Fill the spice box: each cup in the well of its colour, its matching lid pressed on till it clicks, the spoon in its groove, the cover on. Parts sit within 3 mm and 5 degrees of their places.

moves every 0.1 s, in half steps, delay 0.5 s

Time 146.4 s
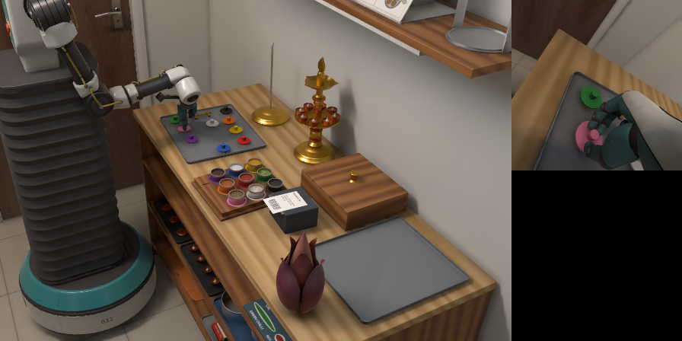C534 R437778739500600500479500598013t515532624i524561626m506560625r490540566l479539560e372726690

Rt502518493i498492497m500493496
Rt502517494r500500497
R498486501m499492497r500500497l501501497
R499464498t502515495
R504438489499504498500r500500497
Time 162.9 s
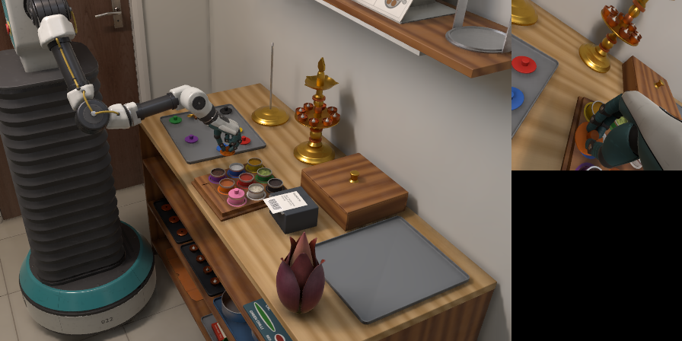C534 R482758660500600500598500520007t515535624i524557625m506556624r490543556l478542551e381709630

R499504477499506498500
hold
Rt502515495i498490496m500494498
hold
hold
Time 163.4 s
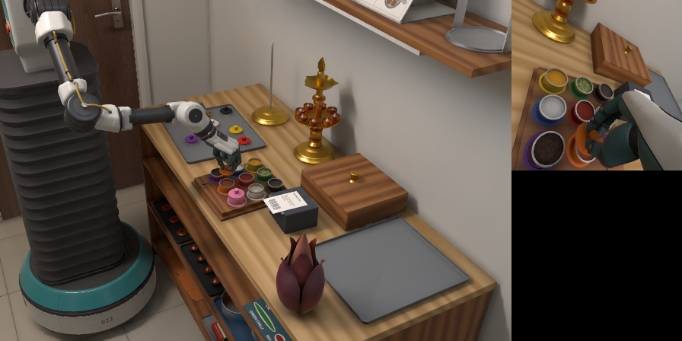C534 R483759636500600500600500499007t515535624i524557625m506556624r490543556l478542551e380700619

hold
hold
R500498503
hold
hold
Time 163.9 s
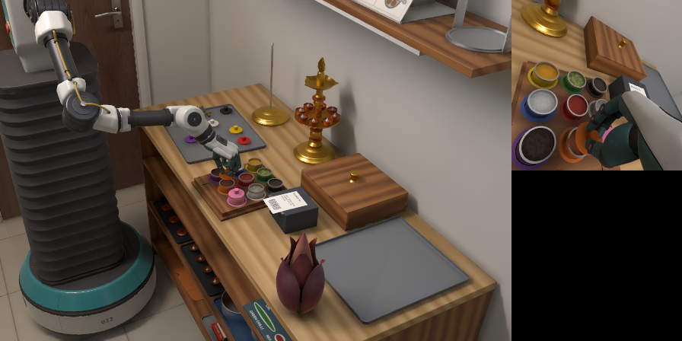C534 R483760634500600500600500498007t516535624i524557625m506556625r490543556l478542551e380700619

hold
R497512503
R497526503
R497534503
R498530501
R498530501
R498530501500500500500
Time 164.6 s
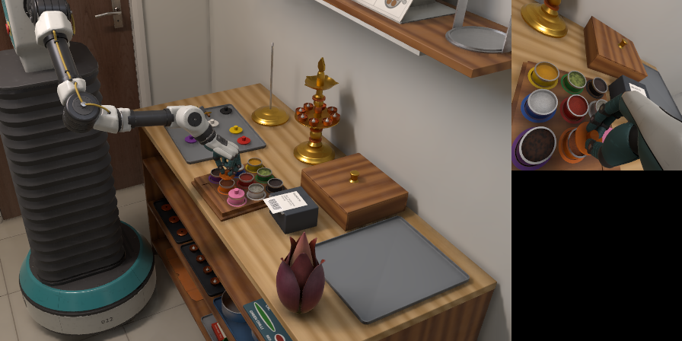C534 R483761635500600500600500498007t516535624i524557625m506556625r490543556l478542551e380700619

R497534503
R497542503t501516495i498493498m499494497
R497544503
hold
hold
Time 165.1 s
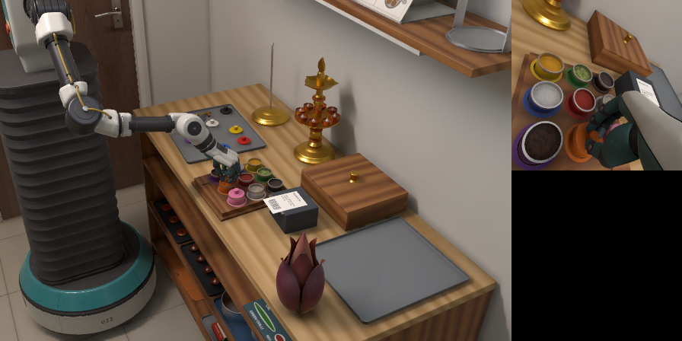C534 R483767635501600500600499498007t515534624i524556625m506556625r490543556l478542551e380705624

R494542500
R493528498
R493514498
R493502498
R494492500
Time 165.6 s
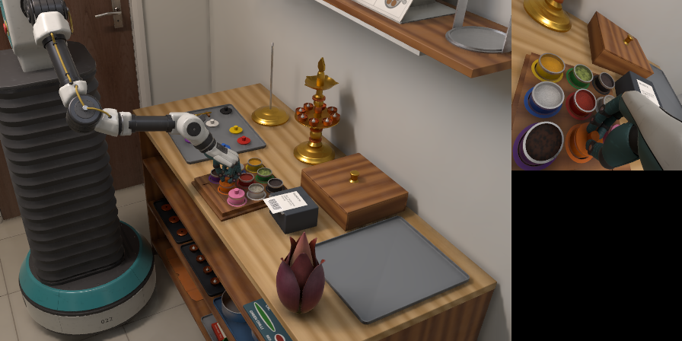C534 R483767635501600500600499498006t514534624i523556625m505556624r490543556l478542551e381706626

R496486501
R494480502
R495482504
hold
hold
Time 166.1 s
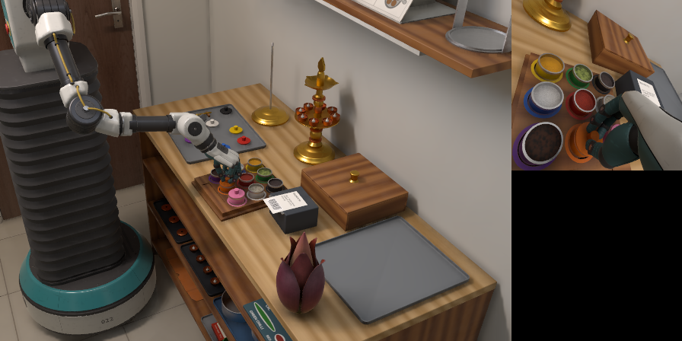C534 R483767635500600500600500498006t515535624i524556625m505556625r490543556l478542551e380705624

hold
R500504503
R498512501
R498510501i498491497
hold
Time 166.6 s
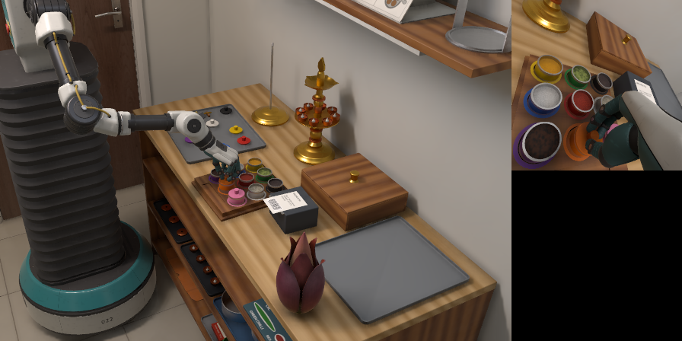C534 R483765635500600500600500498006t515535624i524557626m505556625r490543556l478542551e379703622

hold
hold
R498498501t501508497i499496498m500497498
R498500501t500501500i501500500m500499500
R498498501t500498500i500502500m500502500
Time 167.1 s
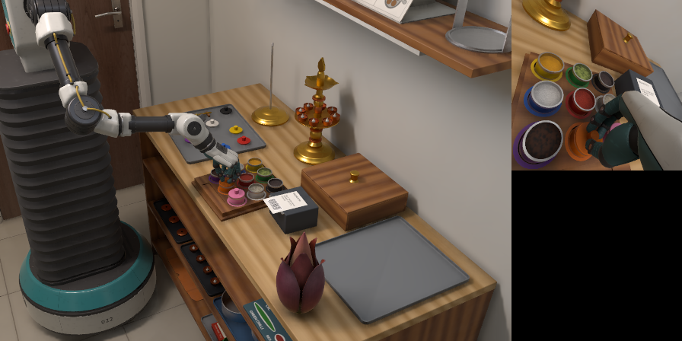C534 R483767635500600500600500498006t515535624i523557626m505556625r490543556l478542551e379704623

R498494501t500496500i500504500m500504500
R498476504t500490500i500512500m500511500r500499502l500499501
R496458511500496500500i500512499m501512500r500497503l500500503
R486450539500484500500t500495500i500508500m501508500r500498506l500499504
R471456567500472500500i500502500r500499504l501498506
R461470589500462500500r500500503
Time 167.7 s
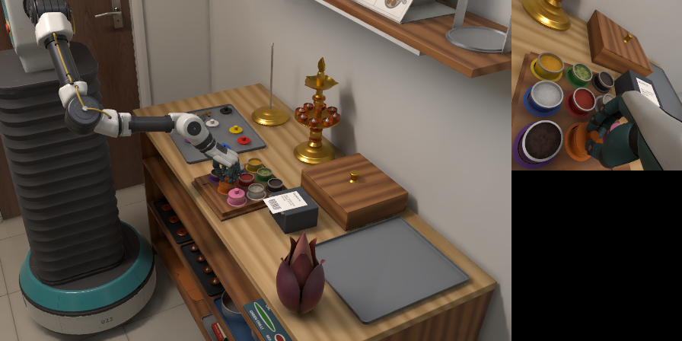C534 R483767634500600500600500498011t515533624i524559626m505558625r490543556l478542551e379704623

R459484596501460502500i500499500r500501504l500499502
R460492598500458503500i500499500l500500502
R460496598500458500500r500500502
R460498598500458500500r500500502
R459498596501458502500r500499501
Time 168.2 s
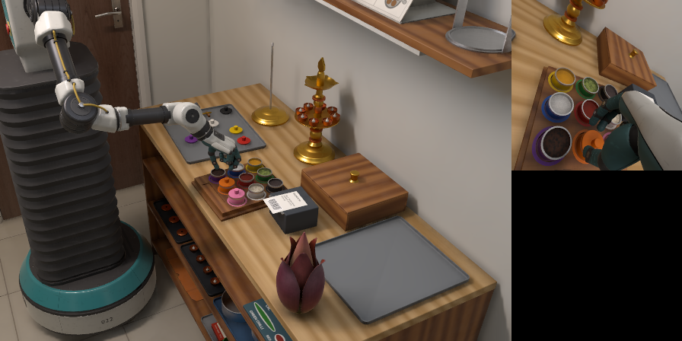C534 R478758645500600500599500514029t515525624i524569625m506569625r490540561l479540557e377700617

R460498598501458502500r500499501l501499501
R460496598500458500500
R460498598500460500500
R460496598500458500500
R459498596500458500500
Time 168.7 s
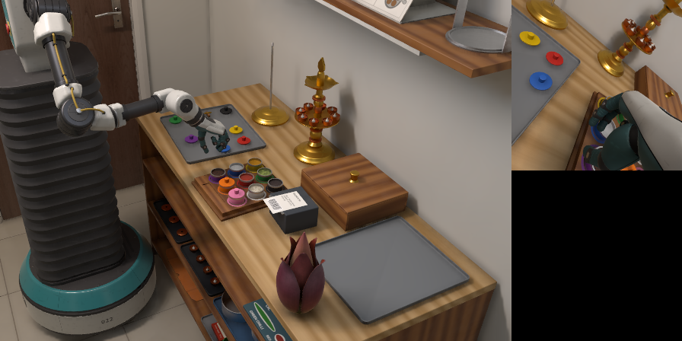C534 R468758669500600500588500548028t515525624i524568625m506569625r490541565l478540559e374707624

R459498596500458500500
R460504598501458502500
R460510598501458502500
R461524592500460500500
R464536584500464500500
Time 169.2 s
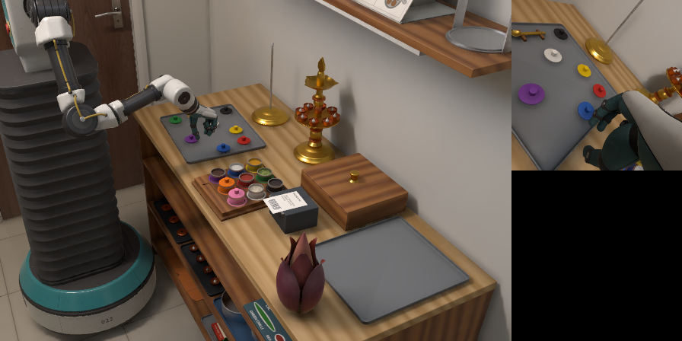C534 R458757692500600499566500576028t515525624i524568625m506569625r490540566l479539560e371719641

R474542559500476500500
R486538533500486500500
R494522511
hold
R498498501
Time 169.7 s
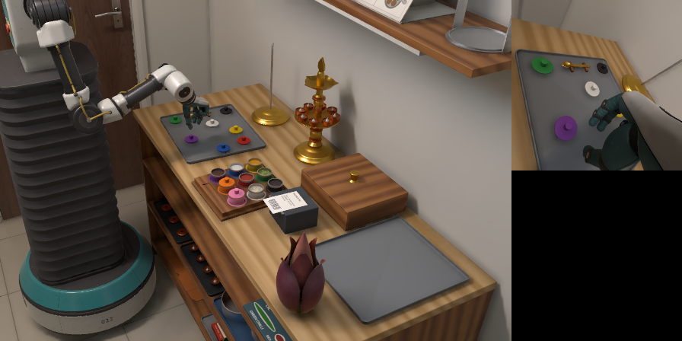C534 R448762715500600500536500593028t515525624i524568625m506569625r490540566l479539560e368727665

hold
hold
R498510501
R499522498
R499536498
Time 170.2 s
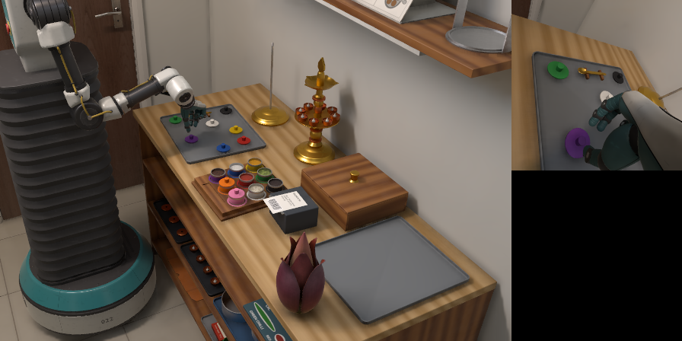C534 R446768719500600500530500595028t515525624i524568625m506569625r490540566l479539560e367728670

R499538498
R498534501
R498524501
R500512503
hold
hold
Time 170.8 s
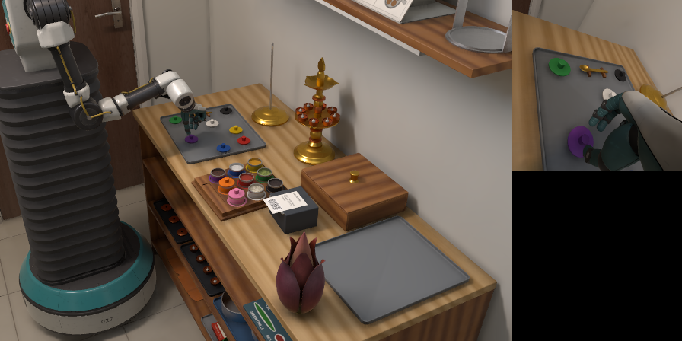C534 R446773719500600500530500595028t515525624i524568625m506569625r490540566l479539560e367728670

hold
Rt500504500i500495500m500496500
hold
Rt500504500i500495500
Rt500504500i500495500m500496500
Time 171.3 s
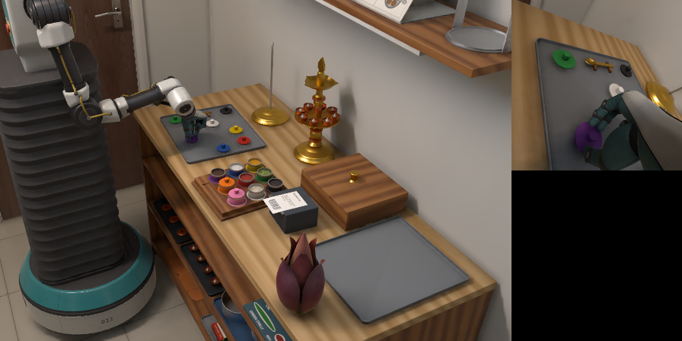C534 R446778719500600500530500595028t515525624i524568625m506569625r490540566l479539560e366728671

Ri500495500m500496500
Rt500503500i500495500m500496500
Rt500504500i500494500m500496500
Ri500494500m500496500
Rt500499500i500499499m500496500
Ri499500499m500496500
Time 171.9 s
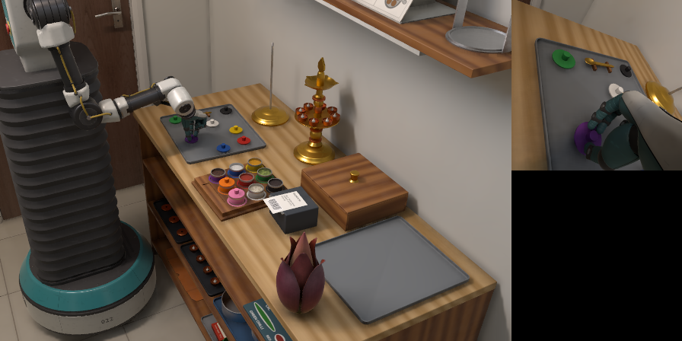C534 R446777719500600500530500595016t515531624i524561626m506563625r490540566l479539560e366728671

Rm500496500
R498498501m500496500
Rt500505499i500499500m500500499
Rt501511498i500496499m500498499r500501498l500501498
R498494501t501510498r500500497l501500497
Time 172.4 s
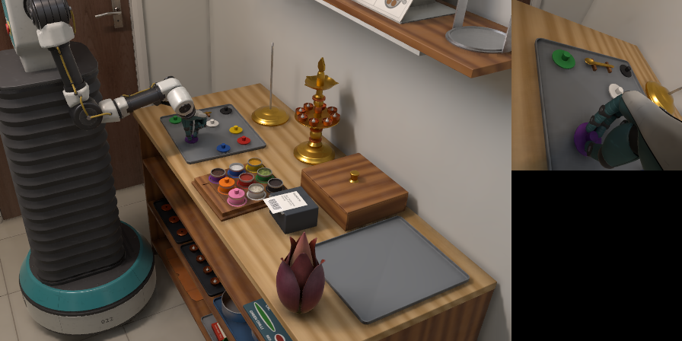C534 R446777719500600500530500595011t515531624i524557625m506557625r490540566l479539560e366728671

R498478501m500497499
R502456499t501509497i499495498m499495497r500500497l501500497
R507430486500502500500t501510497i498494498m499494497r500500497
R514414467500504500500l500500497
R523420438500506500500t501511497i498493498r500500497l500500498
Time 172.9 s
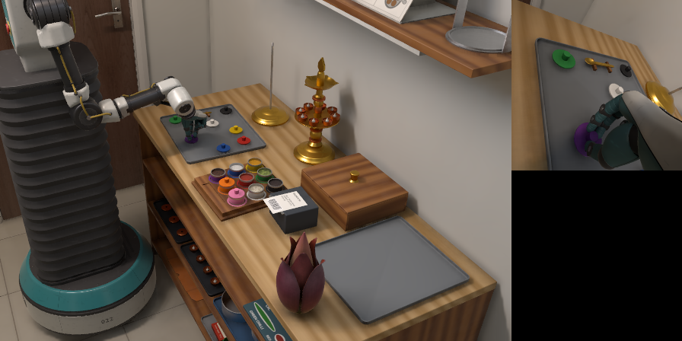C534 R446777719500600500530500595009t515533624i524557625m506556625r490540564l479539558e366728671

R531438417500508500500t501512497m500495498l500500498
R538464401500510503500t501513496i499491497m500494498r500501497l500501498
R540482397501510502500t501511497i499493497m500495498
R542496392500510500500
R542498395500510500500r499501499l500501499
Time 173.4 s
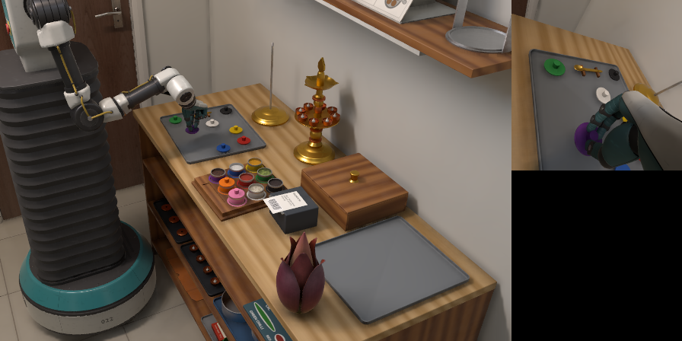C534 R449762713501600500533500594007t515534624i524557625m506555624r491540560l479539554e370726661

R542498395500512500500r499501499
R542496395500512500500
R542498392499510498500
R543498394499510498500r500501499l500501499
R540502399499510498500
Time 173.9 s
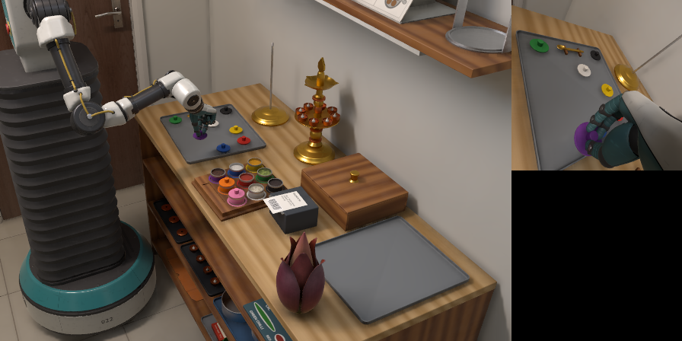C534 R459758687500600500540500591007t515534624i524557625m506555625r490541557l479540552e379712633

R535504406500510500500
R526506430500508500500
R518508453
R507506481t501512496r500501500
Rt501511497i498493498
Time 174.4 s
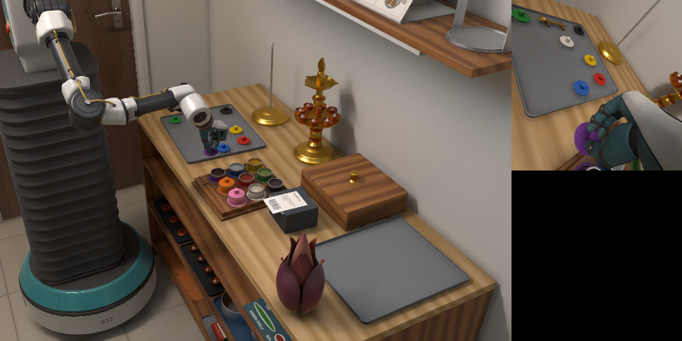C534 R470758661500600500549500587007t515534624i524557625m506555625r490542556l478542551e385696618

hold
hold
R500512500
R502526499
R500534500
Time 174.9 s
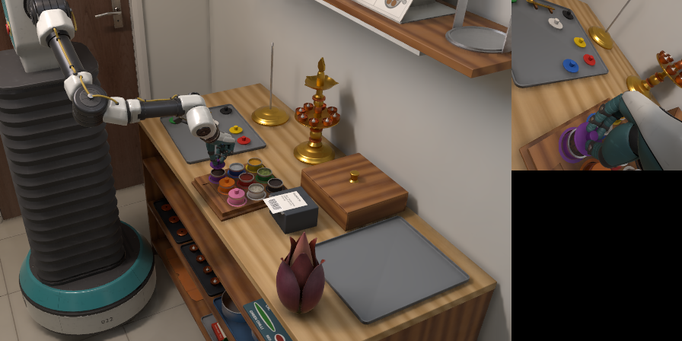C534 R475760650500600500552500586007t515534624i524557625m506555625r490543556l478542551e387694618

R500530500
R500526500
R500524503
R497526503t501513496
R498532501t501515495m500495497
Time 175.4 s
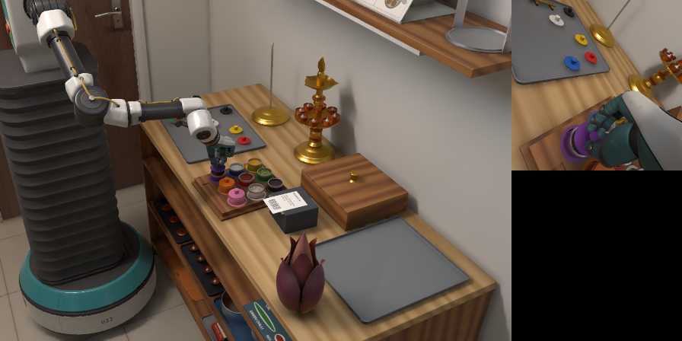C534 R475765650500600500552500586007t515534624i524557625m506555625r490543556l478542551e388697621

R498534501t502516494i499492497m500494497
Rt502517494
hold
R497530500
R496520498
